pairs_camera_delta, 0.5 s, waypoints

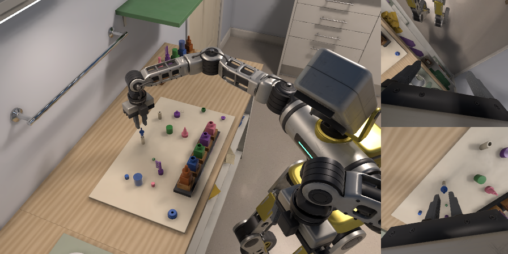R -196 -13 1295, -1 71 70, 79 -42 44, 22. L 207 234 667, -1 71 71, 35 66 -66, 110. Base. Camera 1837, 1 -71 -70

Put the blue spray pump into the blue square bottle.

R: position x=-2 y=+0 z=+2 rotation rx=+0.2 ry=-0.2 rz=+0.2 | L: position x=+0 y=+0 z=+0 | base forward=+0 left=+0 turn_left=+0.0
